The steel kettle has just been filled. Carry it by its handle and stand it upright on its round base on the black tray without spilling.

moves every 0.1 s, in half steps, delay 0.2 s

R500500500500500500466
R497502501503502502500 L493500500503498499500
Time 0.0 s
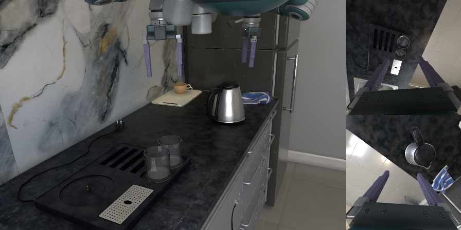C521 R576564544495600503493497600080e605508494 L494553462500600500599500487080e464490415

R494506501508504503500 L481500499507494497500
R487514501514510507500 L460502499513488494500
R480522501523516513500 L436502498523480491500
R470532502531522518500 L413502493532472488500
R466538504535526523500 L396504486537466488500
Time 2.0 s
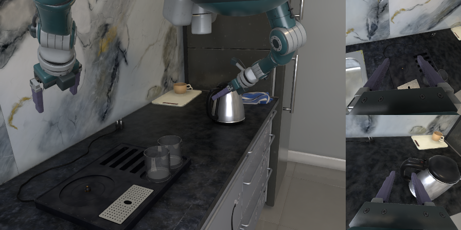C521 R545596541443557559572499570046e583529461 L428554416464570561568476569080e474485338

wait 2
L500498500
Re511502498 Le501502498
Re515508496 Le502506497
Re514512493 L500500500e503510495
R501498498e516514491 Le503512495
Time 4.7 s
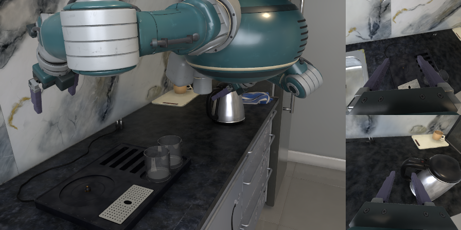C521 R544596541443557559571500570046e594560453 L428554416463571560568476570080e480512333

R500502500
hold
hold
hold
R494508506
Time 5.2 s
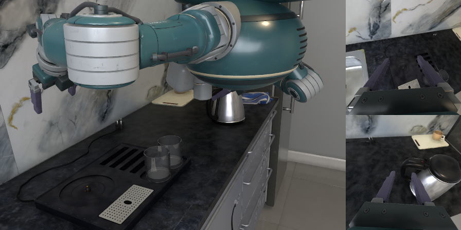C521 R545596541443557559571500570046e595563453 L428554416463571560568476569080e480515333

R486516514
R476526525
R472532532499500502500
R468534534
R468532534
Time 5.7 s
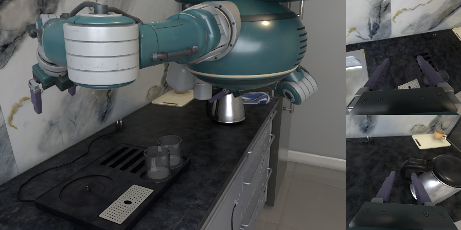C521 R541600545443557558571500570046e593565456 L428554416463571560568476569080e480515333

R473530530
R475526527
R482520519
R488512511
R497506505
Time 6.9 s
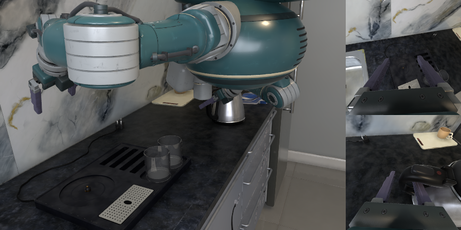C521 R532609554442557558571501570046e585571466 L428554416463571560568476569080e480515333

R500500500500500500467
hold
hold
R500500500501500498500
hold
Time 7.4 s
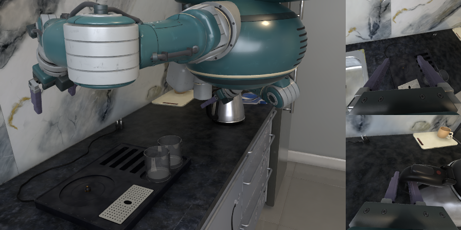C521 R532609554442557558572502570023e585571466 L428554416463571560568476569080e480515333

hold
R500496500505500496500
R502488501507498493500
R501474503508498491500
R503458507509500489500
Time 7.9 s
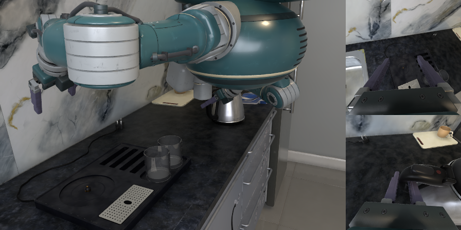C521 R532609553443558558572502570023e584572466 L428554416463571560568476569080e480515333

R503452507509500489500
R505448503508500491500
R503458502
R503472502
R502486504
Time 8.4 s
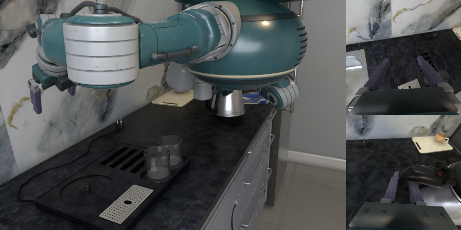C521 R532599554444557559571498570025e585571466 L428554415463571560568476569080e480515333

R502490504
hold
hold
hold
R496494499504498493500
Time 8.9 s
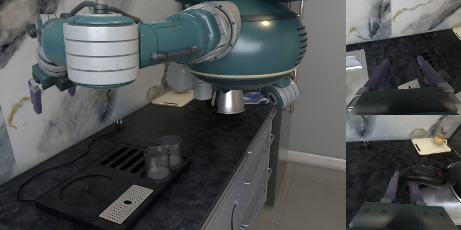C521 R533597554444557559571498570025e585571467 L428554415463571560568476569080e480515333

R484492494504494493500
R467490485506488494500
R452488475506484494500e497504501
R433486463507478493500
R423486453510472492500
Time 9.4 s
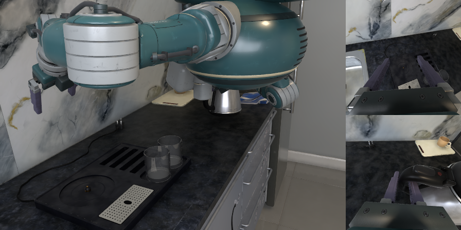C521 R529596552441557557568497573025e584572467 L428554415463571560568476569080e480515333

R417486447510468492500
R416492442508466491500
R419492441510466492500
R422494441509466494500e488504514
R425494436508464496500
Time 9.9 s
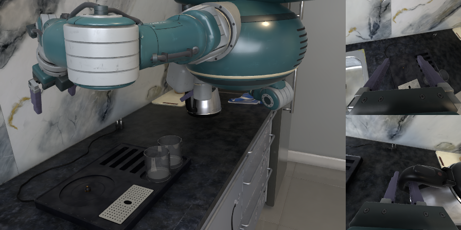C521 R507594537429557541546493589025e581573468 L428554415463571560568476570080e480515333

R429496433505462496500
R434496434507464497500
R437496432507464497500
R441496429507464497500
R444494429507462497500
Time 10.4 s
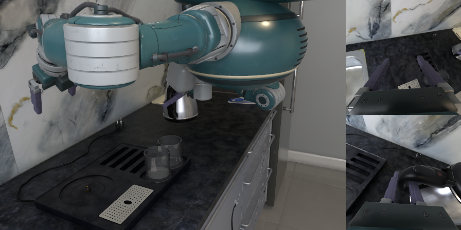C521 R488594519420557517515492599025e576575473 L428554415463571560568476569080e480515333

R449494429508462498500
R454494428507464500500
R458496426507464500500e479500520
R462496427507462500500
R465494426507462500500
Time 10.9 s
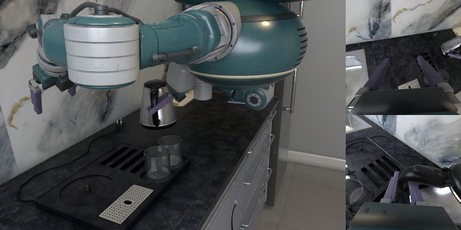C521 R474594499419558489481493598025e569576478 L428554415463571560568476570080e480515333

R466494425506464502500
R472494423508464503500
R475496423508462503500
R477494422508462503500
R480494422505464503500
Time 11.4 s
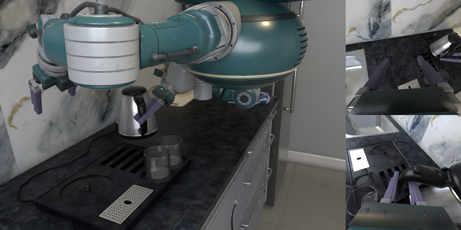C521 R466594478428558462449493586025e560575483 L428554415463571560568476570080e480515333

R483494421505464503500
R484496420507464504500
R486496421507464504500
R488498420506462506500
R490500418506462506500
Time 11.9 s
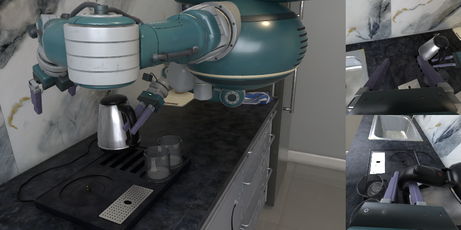C521 R462594456445558440424493564025e549574483 L428554416463571560568476570080e480515333

R492502418506464506500
R495502415503464507500
R496502416503466507500
R496500420504468508500
R496498427504470508500
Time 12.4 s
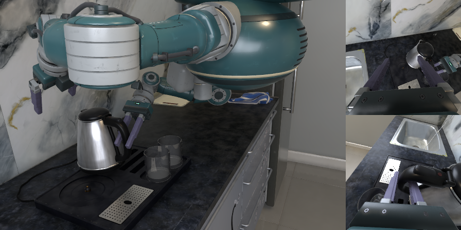C521 R460596434468557424406494535025e536570479 L428554416463571560568476570080e480515333

R495496439502476508500
R496496452502480508500
R497496469502488508500
R497496483503494507500
R496496492503498507500
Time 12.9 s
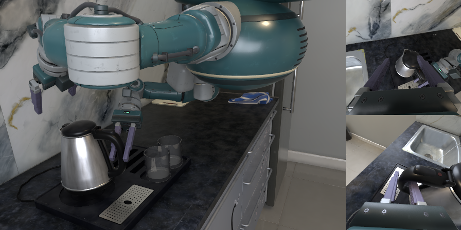C521 R461597417487557419401494511025e524564472 L428554416463571560568476570080e480515333

hold
hold
R496496502502500511500
R496496502
R496496502502500511500
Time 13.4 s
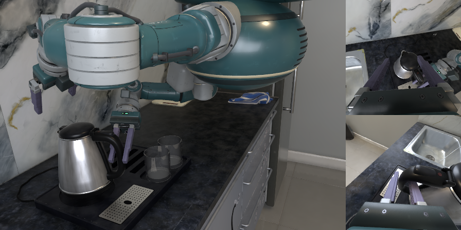C521 R461597415488558419401494510025e523563471 L428554416463571560568476569080e480515333

R496496502502500511500
hold
R496496502503500509500
hold
hold
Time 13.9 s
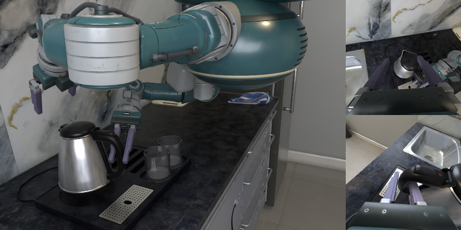C521 R461597415486557419401491510025e524564471 L428554416463571560568476569080e480515333

R496500499502500508500
R492506497499500509500
R492514497
R493520500
R496524502
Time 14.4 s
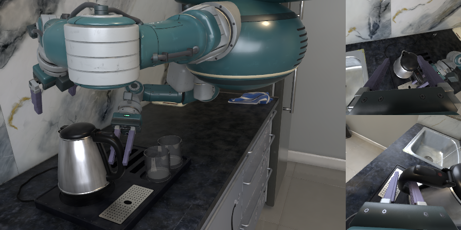C521 R461598414486556418401490510025e524564471 L428554416463571560568476569080e480515333

R496520502
R496514502
R493508503
Re494496508
hold
